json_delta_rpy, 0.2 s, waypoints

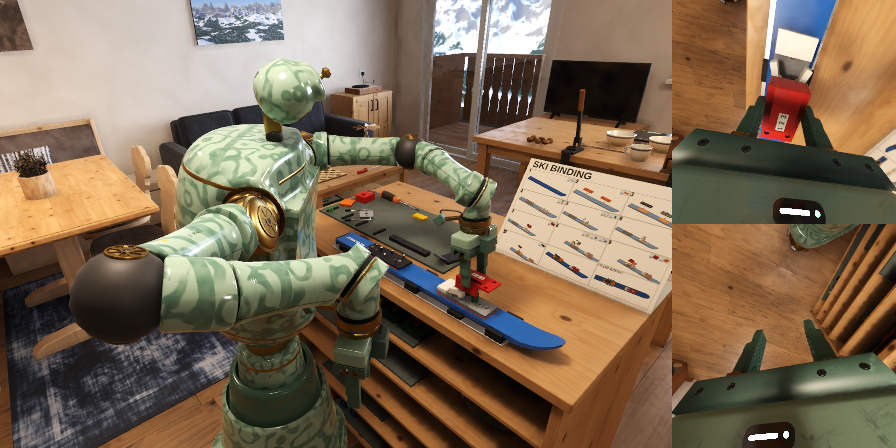R 282 -372 129, 0 0 -100, 17 98 0, 54. L 528 -16 108, 7 -8 -99, 72 70 -1, 49. Base. Camera 321 -848 653, -12 89 -44, 99 11 -4

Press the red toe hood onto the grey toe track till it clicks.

{"right": {"position": {"x": -0.1, "y": 0.1, "z": -0.1}}, "left": {"position": {"x": -0.1, "y": 0.3, "z": 0.0}, "grip": 0.36}, "base": {"forward": -0.1, "left": 0.0, "turn_left": 0.0}}
